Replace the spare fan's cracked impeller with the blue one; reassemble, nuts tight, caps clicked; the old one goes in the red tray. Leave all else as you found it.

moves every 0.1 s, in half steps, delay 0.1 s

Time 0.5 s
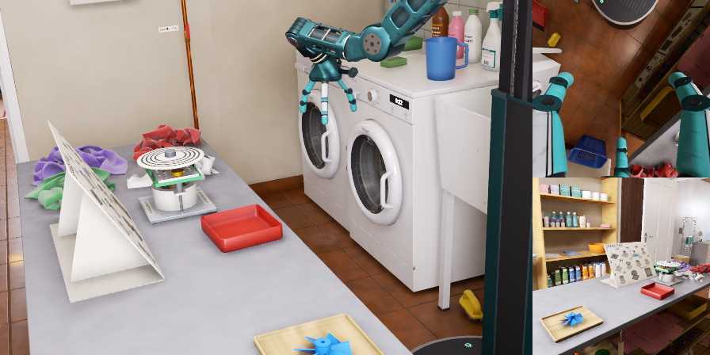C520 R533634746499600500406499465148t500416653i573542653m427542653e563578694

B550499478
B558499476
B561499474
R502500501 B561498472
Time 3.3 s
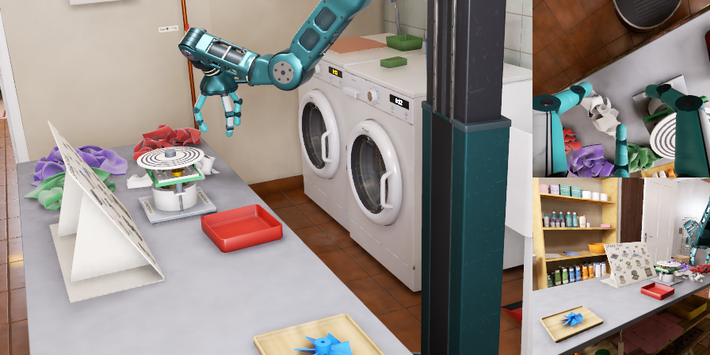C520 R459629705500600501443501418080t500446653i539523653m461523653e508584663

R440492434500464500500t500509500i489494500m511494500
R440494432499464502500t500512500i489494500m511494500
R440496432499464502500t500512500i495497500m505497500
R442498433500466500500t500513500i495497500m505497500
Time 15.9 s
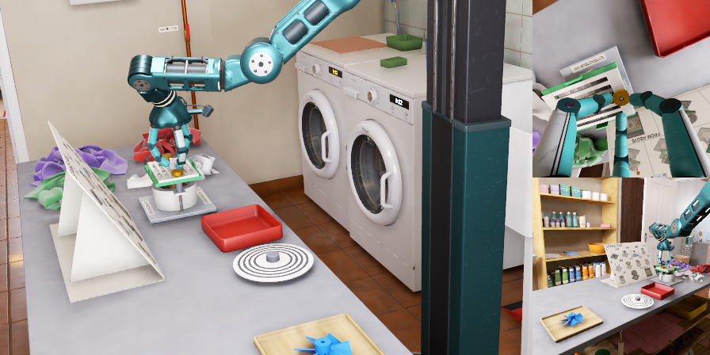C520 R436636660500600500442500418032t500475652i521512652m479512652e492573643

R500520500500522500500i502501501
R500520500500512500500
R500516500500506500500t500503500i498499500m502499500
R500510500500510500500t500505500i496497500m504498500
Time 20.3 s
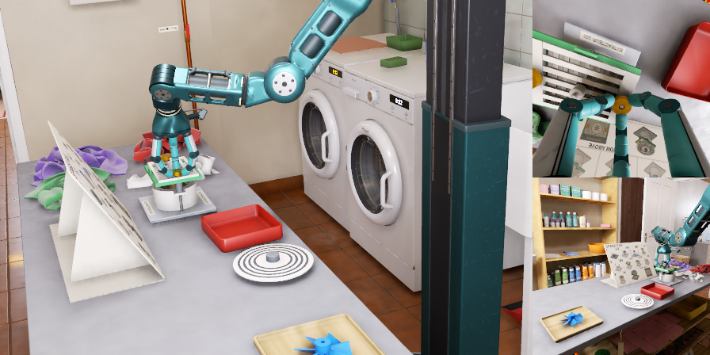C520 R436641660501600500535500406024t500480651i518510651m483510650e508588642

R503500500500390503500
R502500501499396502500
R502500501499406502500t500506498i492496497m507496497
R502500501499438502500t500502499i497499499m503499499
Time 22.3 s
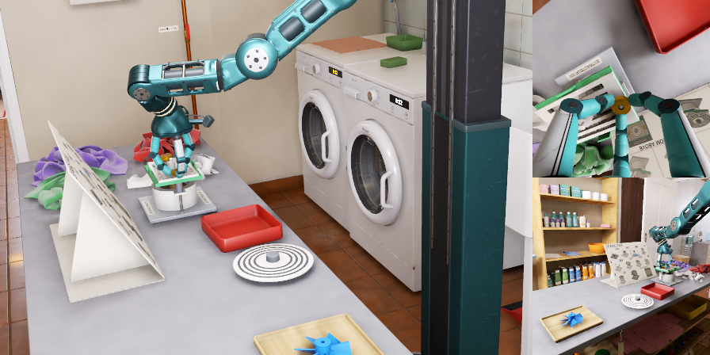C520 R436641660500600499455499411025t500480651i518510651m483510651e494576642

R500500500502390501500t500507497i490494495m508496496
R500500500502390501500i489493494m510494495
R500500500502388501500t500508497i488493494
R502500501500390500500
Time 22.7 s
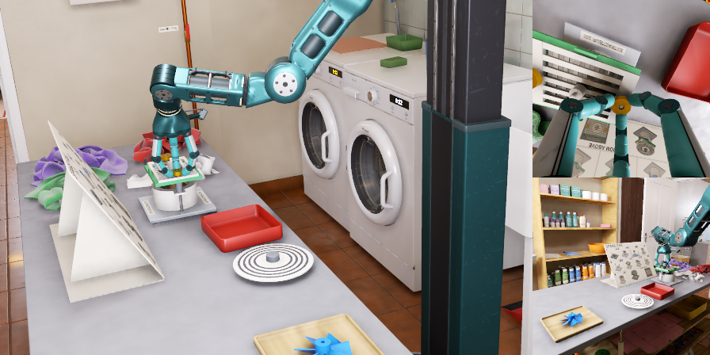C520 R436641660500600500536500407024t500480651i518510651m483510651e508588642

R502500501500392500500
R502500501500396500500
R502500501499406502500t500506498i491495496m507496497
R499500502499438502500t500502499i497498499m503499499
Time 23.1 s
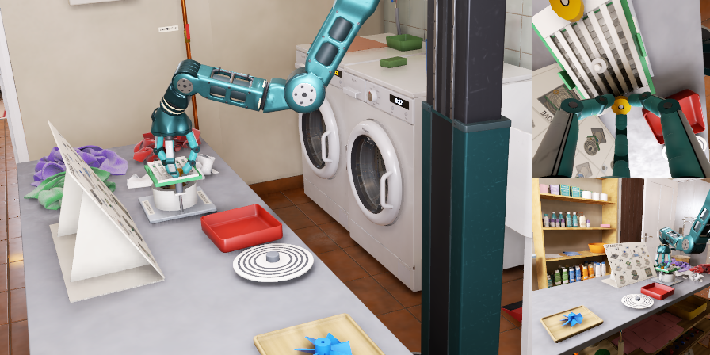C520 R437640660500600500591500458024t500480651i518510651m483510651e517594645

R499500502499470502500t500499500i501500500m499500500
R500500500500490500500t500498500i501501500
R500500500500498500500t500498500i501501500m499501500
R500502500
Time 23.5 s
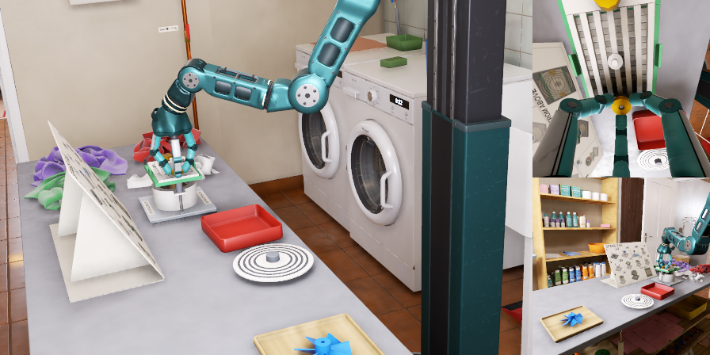C520 R436640660499600500596501471028t500478652i520512652m481511652e518594646

Rt500499500
Ri500500499
hold
R500500500500524500500
R501500498500568500500
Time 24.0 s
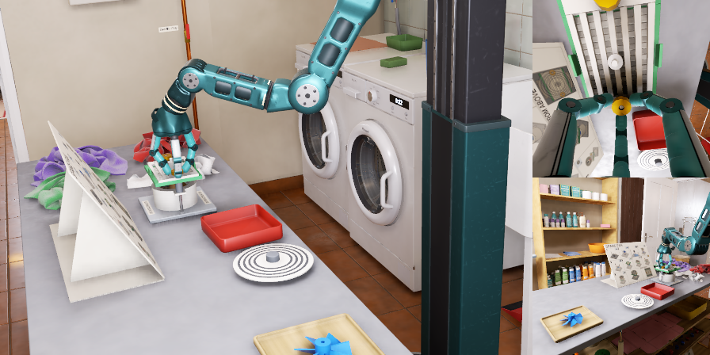C520 R437641660500600500593500464030t500477652i520512651m480511652e518594645

R501500498500600500500
R498500499501610498500m500500499
R497500500501610498500
R497498500500610500500
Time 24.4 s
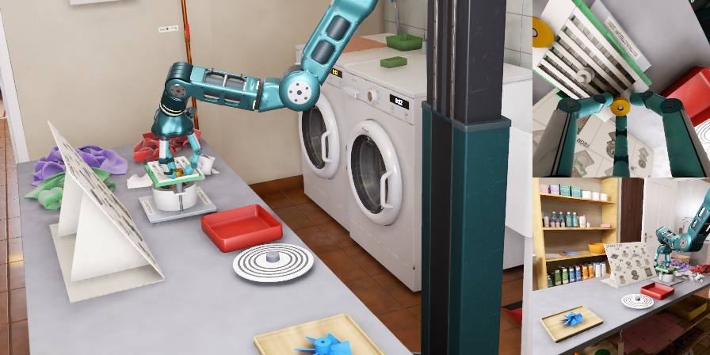C520 R437641660500600500540500409030t500477652i520512651m480511651e509589642

R498498499500610500500t500499500i501501501m499501501
R498500499501610498500
R500500500501610498500t500502501i498499502m501499502
R499498502500610500500t500503501i497498501m503499501
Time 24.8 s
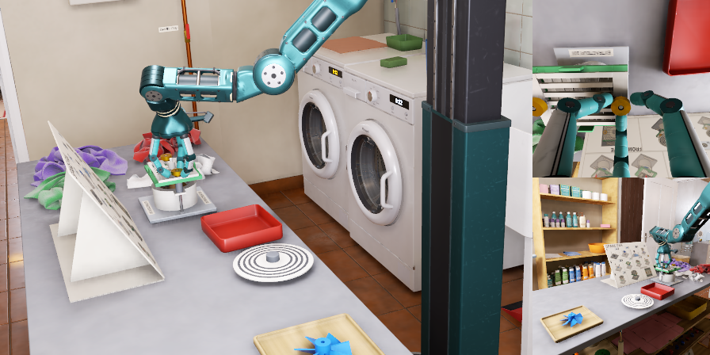C520 R437641660500600500459500409032t500476652i521512652m479512652e495577642

R499498502500584500500t500501500i498499500m502499500
R502498501498540499500t500505498i493496497m507496497
R502498501498486499500t500508496i490494494m510494495
R500498500500432500500t500505498i494496497m506497497
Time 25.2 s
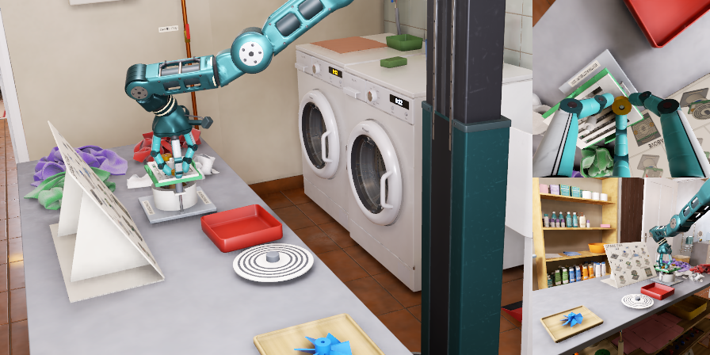C520 R436641660500600500433500426025t500479652i519511652m483510652e489570644

R500498497500400500500t500505498i492495496m506496497
R501498498500390500500t500506498i491495496m507496497
R501498498502388501500t500507497i489494495m509495496
R501498498500388503500t500508497i488493494m511494495
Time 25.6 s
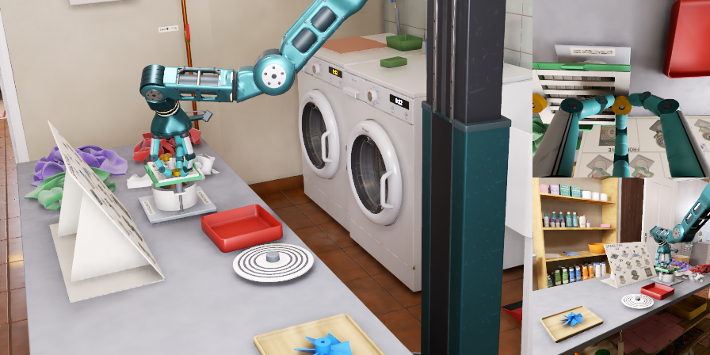C520 R436641660501600500505500400024t500480652i518510652m483510652e503584641

R503500500499390502500t500509496m511494494
R503498500500390500500m511494494
R503498500502392501500
R503500500500398503500
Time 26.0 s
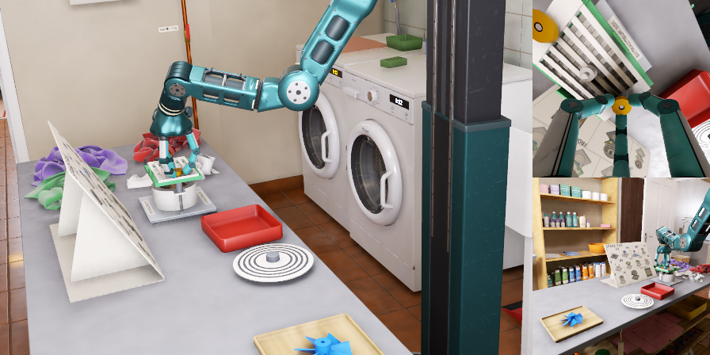C520 R436641660501600501577500436024t500480652i518510652m483510651e515592643

R502498501499422502500t500504498i494497497m506497497
R502498501499456502500t500499500i499500500m500500501
R502498501499506502500i501500500m499500500
R502500501497562500500t500498500i501501500m499501500
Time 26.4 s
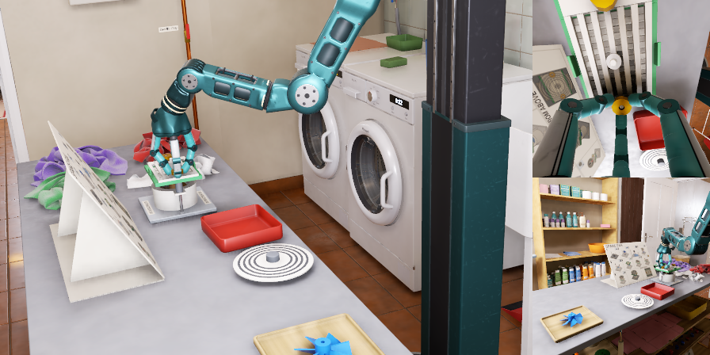C520 R436640660500600501593500463027t500478652i518511652m481511652e518594645

R501502498497598500500t500498500i502501500m499501499
R498500499500610500500i502501500
R498500499501610498500
R497500500501610498500
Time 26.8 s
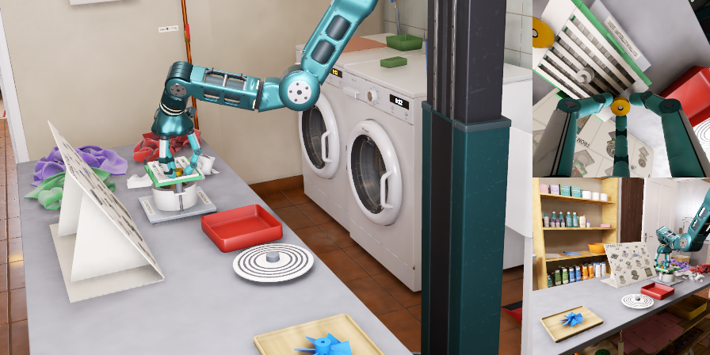C520 R437641660500600499540500408030t500476652i520512652m480512652e509589642

R497500500500610500500i501501500m499500500
R498498499500610500500t500499500
R500498500501610498500t500501501i500500501m500500501
R499498502501608498500t500502499i496497498m503498499
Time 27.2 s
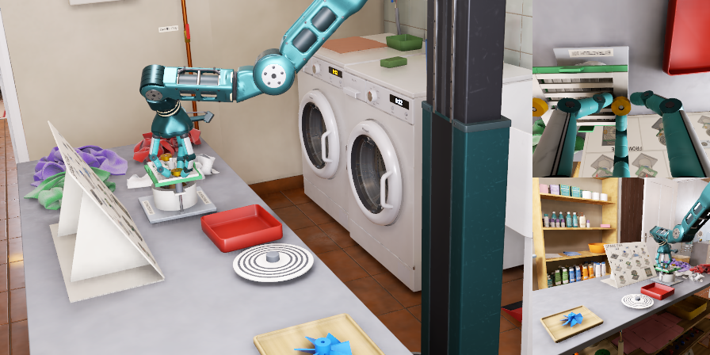C520 R437641660500600500459500409032t500476652i521512652m479512652e495577642

R500498500501584498500t500501500i499499500m500500501
R502498501500542500500t500501500i498499500m501499500
R502500501500486500500t500504499i494496498m505497498
R500500500498432499500t500509497i488493495m511494495
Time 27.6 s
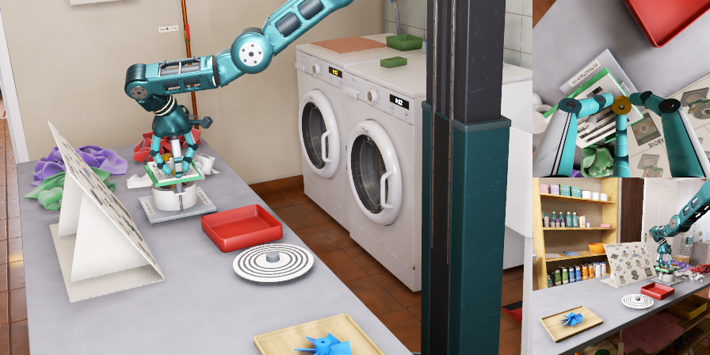C520 R436640660500600501433500426028t500478652i519511652m481511652e489570644

R501500498500400500500t500510496i487492493m512493494
R502500501500390500500m510494495
R502500501500388500500
R502500501500390500500
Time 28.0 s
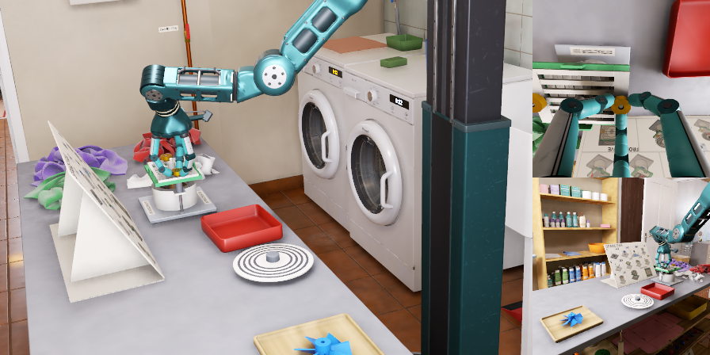C520 R436640659501600500505500400024t500480651i518510651m483510651e503584641

R502500501500390503500
R502500501500390503500
R502500501499392502500
R500500503499398502500
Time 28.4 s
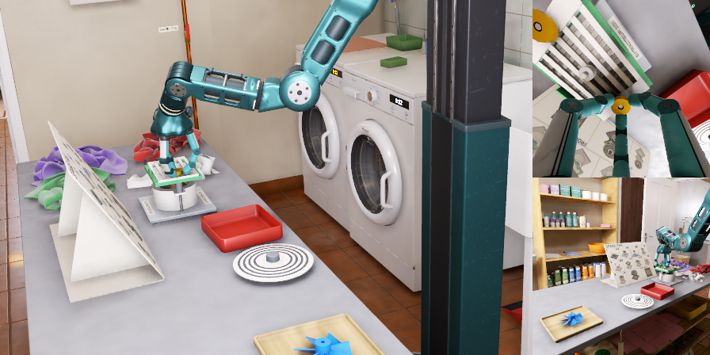C520 R437640659501600500576500436024t500480651i518510651m483510651e515592643

R500500503499420502500t500504498i495497498m505497498
R500500503500456503500t500499500i500500501m501500500
R499500502499482502500i501501500m499500500
R499500502t500498500i501501500m499501500
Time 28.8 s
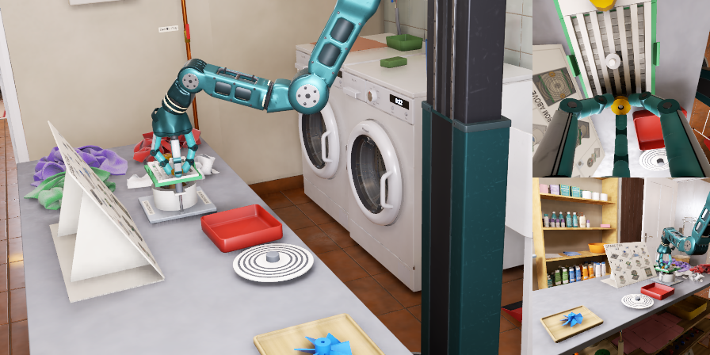C520 R437640660500600501595501470027t500478652i519511652m482510651e518594646

Ri501501499
hold
R500500500500500500500m500500499
R500500500500524500500
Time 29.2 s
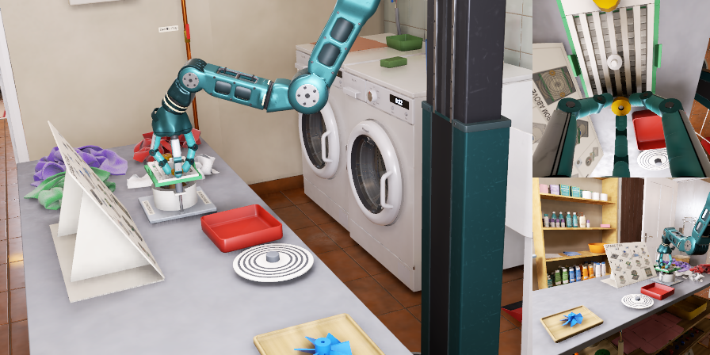C520 R436640660500600500595500470029t500477652i520511651m480511651e518594646

R501500498500568500500
R500500497500600500500
R498500499500610500500
R497500500500610500500
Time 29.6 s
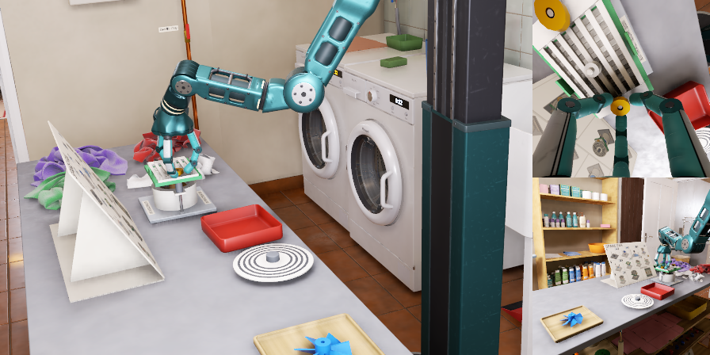C520 R437640660500600500558500419030t500477652i520511651m480511651e513591643

R497500500501610498500
R498498499501610498500
R498498499500610500500
R497500500500610500500t500500501i500500501m497502502
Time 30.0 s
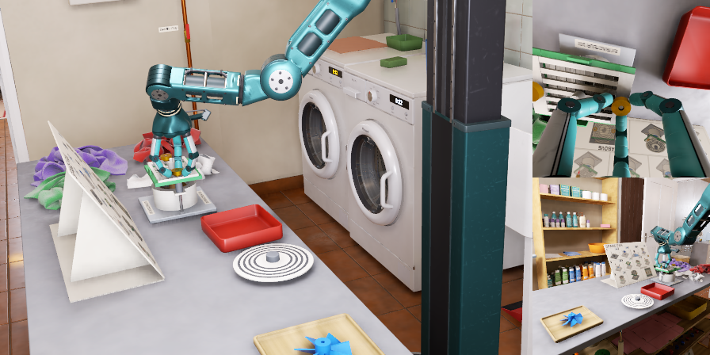C520 R437640660500600500479500402030t500477652i520511651m480511651e499581641

R499500502500610500500t500502499i497499499m501499500
R502498501501584498500t500500501i500500501m499501502
R502496501500540497500t500502501i498499501m503498501
R500498500498486499500t500501500i499499500m501499500
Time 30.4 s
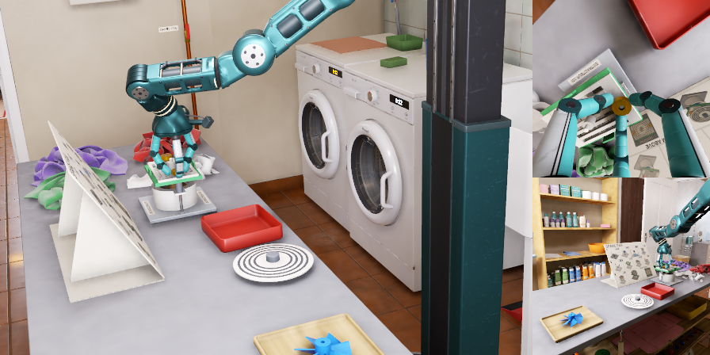C520 R437640660500600501428501431030t500477652i520511652m479512652e488568644

R498500499499432502500t500506498i492496497m507496497
R501500498500400500500t500509496i488493494m511494494
R503500500500390500500t500509496i488493494m511494495
R502500501502388501500m510494495
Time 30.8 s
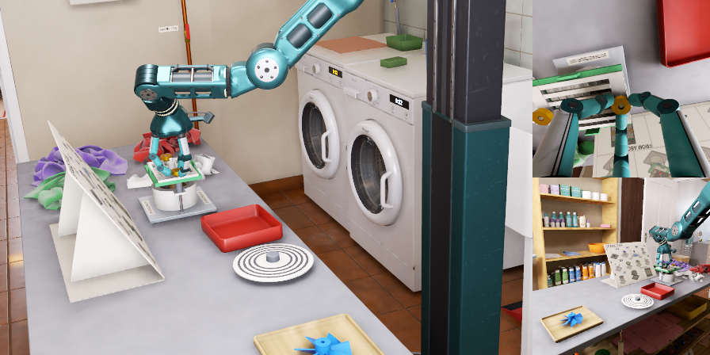C520 R436640659501600499484500401024t500480652i517510652m482510651e499581641

R502498501502390501500
R502498501502390501500
R502500501499390502500
R502500501499392502500
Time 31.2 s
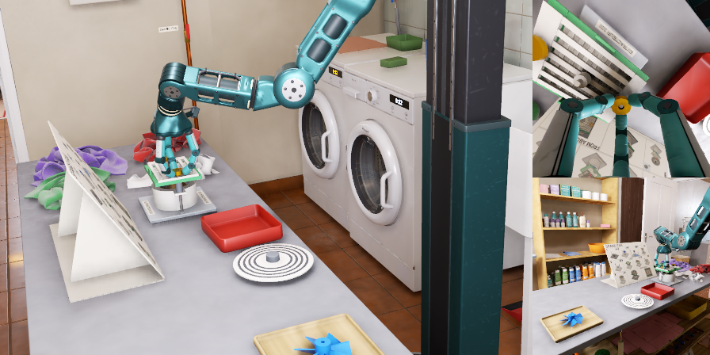C520 R436640659501600500562500422024t500480652i517510652m483510651e512591643

R500498503499398502500
R500498503500422503500t500504499i494497498m505497498
R500498503500456503500t500501500i500500501m501500500
R500498503499506502500t500499500i501501500m499500500
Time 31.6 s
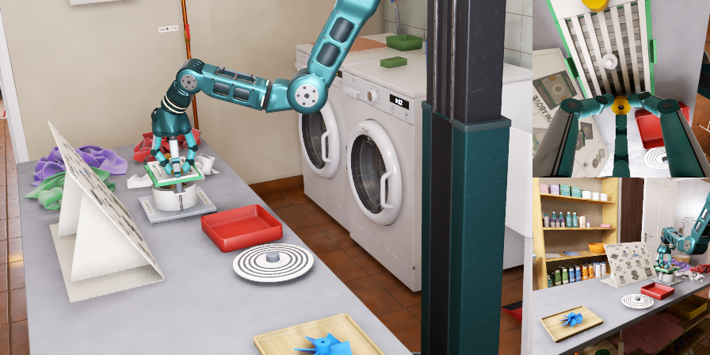C520 R437640659500600501595500468025t500479652i518510652m482511652e518594645

R499500502497562500500t500498500i501501500m499501500
R500502500498598499500i502501499m499501499
R498500499500610500500
R498500499502610501500
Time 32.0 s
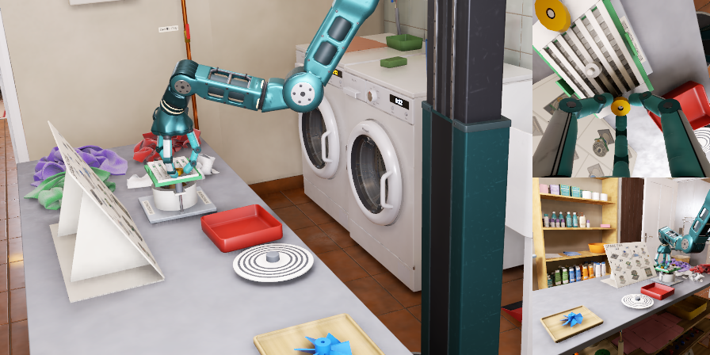C520 R437640660500600500558500419029t500477652i519511652m480512651e512591643

R498500499500610500500
R498500499500610500500
R497498500501610498500t500499500i501501501
R497498500501610498500t500502500i498499501m502499501
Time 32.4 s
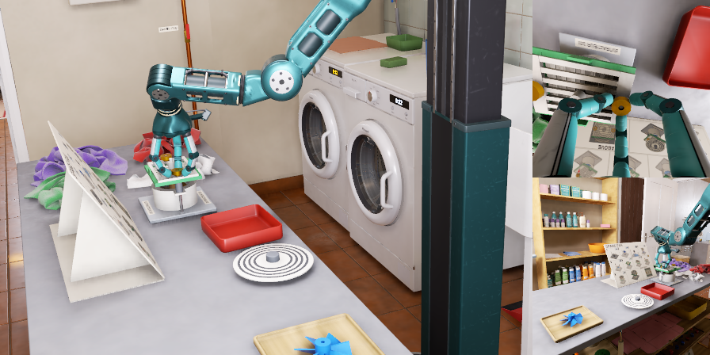C520 R437640660500600500479500402030t500477652i520512652m480512651e499581641

R499498502500610500500
R502498501500586500500m502499501
R502498501498542499500i497498498m501499499
R500500500498486499500t500505498i492495496m506497497
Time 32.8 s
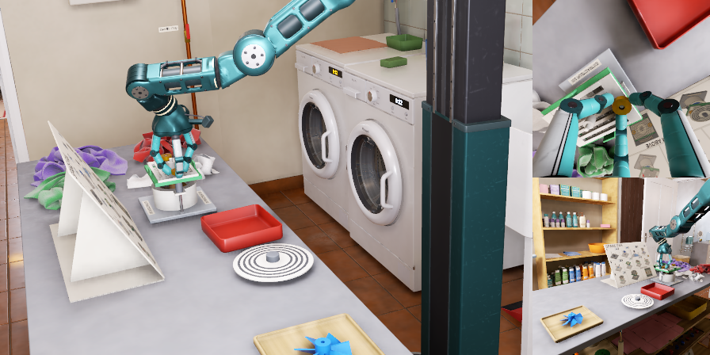C520 R437640660500600500428500431028t500479652i520511653m481511652e488569644

R498500499500430500500t500508496i488493494m509495495
R498500499500400500500t500506497i491495496m506496497
R500500500500392500500t500507497i491495496m507496497
R500500500500390500500t500508497i490494495m509495496
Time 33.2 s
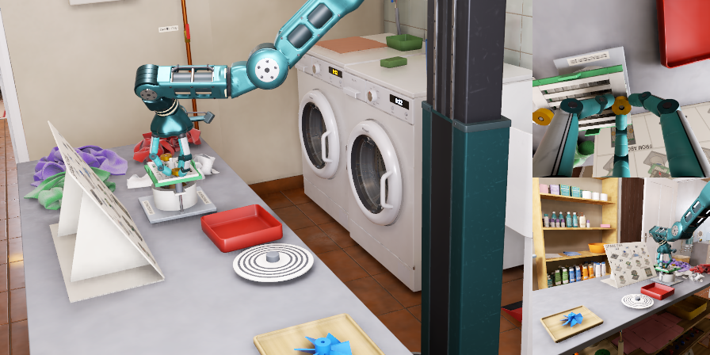C520 R436640660501600500484500401025t500480651i518510652m482510651e499581641

R500500500502388501500t500509497i488493495m510494496
R500500500500390503500t500510496i488493494m510494495
R501500498499390502500t500509496m510494495
R500500500500394500500
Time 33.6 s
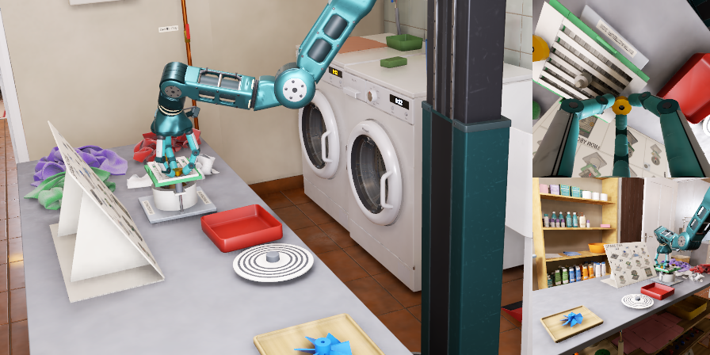C520 R436640660500600500562500422024t500480652i518510652m483510651e513591643

R500500500500398500500
R502500501500420500500t500505498i494496497m505497497
R502500501500456503500t500499500i499500500m501500500
R500500500499482502500i501501500m499500500
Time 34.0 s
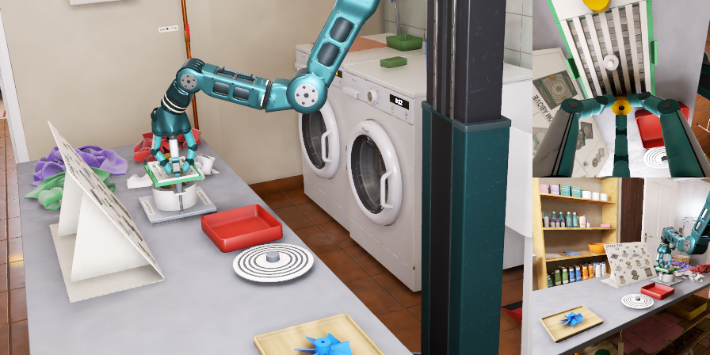C520 R436640660500600500595501468025t500480652i518510652m482510651e518594646

Rt500498500i501501500m499501500
Rt500498500i502501500m498501500
hold
hold
R503500500501546498500t500498500i501501500
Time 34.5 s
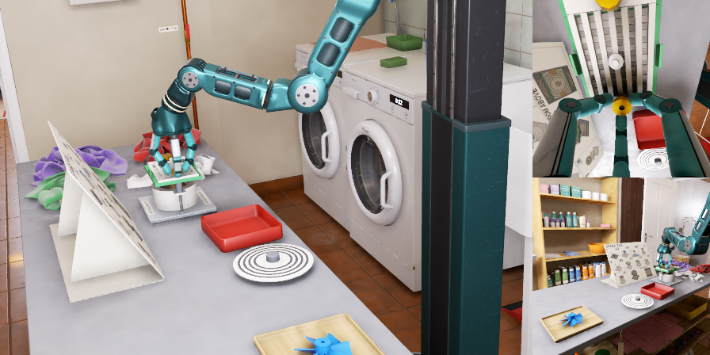C520 R436640660499600500596500471030t500477652i520512652m480512651e518594646

R503500500501592498500m499501500
R498498499502610501500i501501500m499501501
R498500499500612500500t500499501
R497500500500612500500m499501501
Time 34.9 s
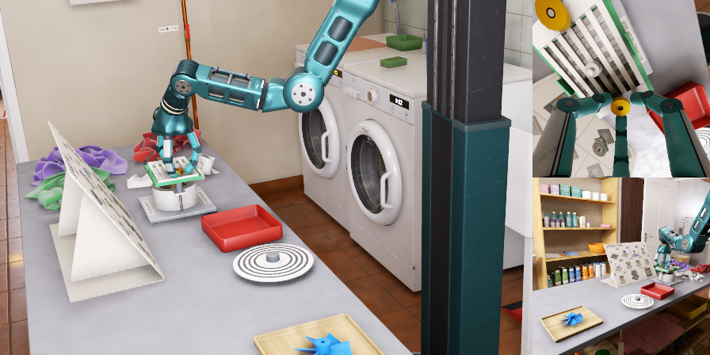C520 R437640660500600500559500419033t500475652i521512652m479512652e511590642

R497498500501610498500
R497498500501610498500
R498498499501610498500t500503500i498499500m502499500
R500498500501610498500t500502499m502499499
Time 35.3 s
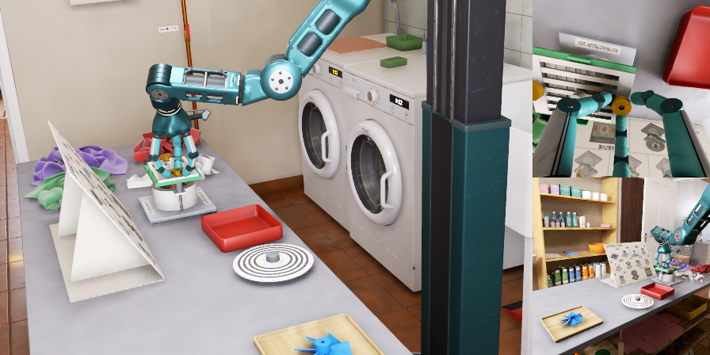C520 R436640660499600500479500402034t500475653i522513652m478513652e497579642

R500498500501602498500t500506498i494496498m507496498
R500498503501564498500t500503500i497498500m503498500
R502498504500514500500t500503499i496498498m504498499
R502498501497456500500t500506498i492496497m507496497
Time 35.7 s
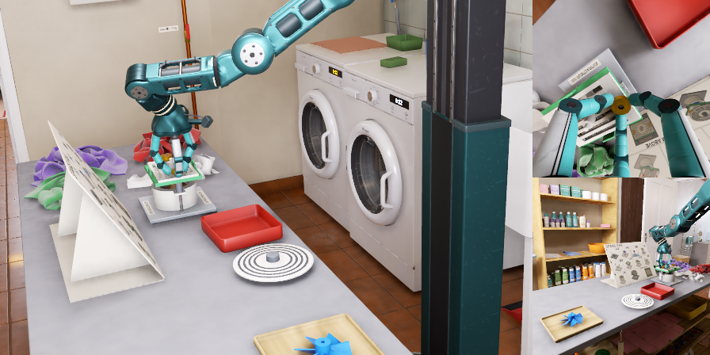C520 R436640660500600501428501430027t500479652i519511652m481511652e489569644

R501500498498412499500t500504498i493496496m505497497
R501500498500394500500t500505498i492495496m506497497
R503500500502390501500t500505498i491495496m507496497
R503500500502388501500t500507497i490494495m509495496
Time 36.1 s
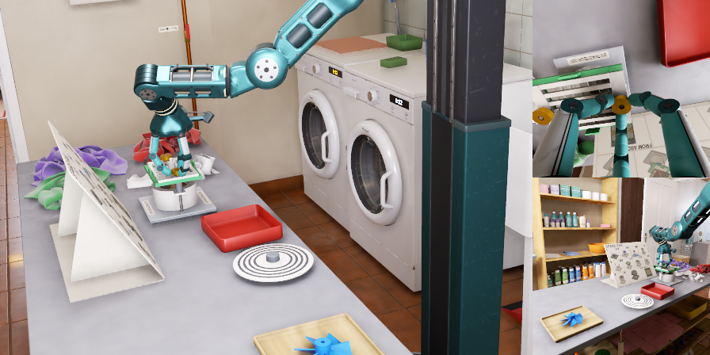C520 R436640660500600499483499401025t500480652i518511652m482510651e501583641

R503500500502388501500t500508497i489494495m510494495
R502500501500390500500i488493494m511494494
R503500503500390500500
R503500503500394503500
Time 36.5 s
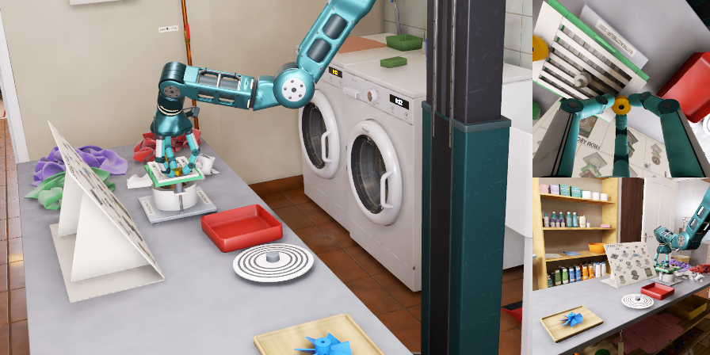C520 R436640659501600500562499421024t500480651i518510651m483510651e513592643

R503498503500406503500t500506497i492495496m508496496
R500498503499436502500t500502499i497498499m503499499
R500500503499476502500t500499500i501500500m499500500
R500500503499534502500i501501500
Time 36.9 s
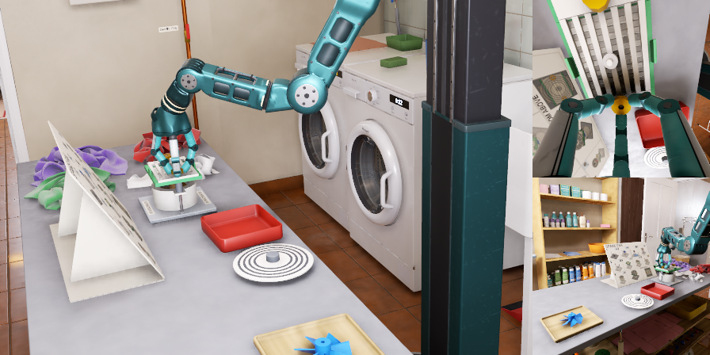C520 R436640659500600500595500467025t500479652i518510652m482510651e518594645

R502500501500584500500t500498500i502501500m499501500
R500500500500606500500
R498500499500610500500
R497498500500610500500
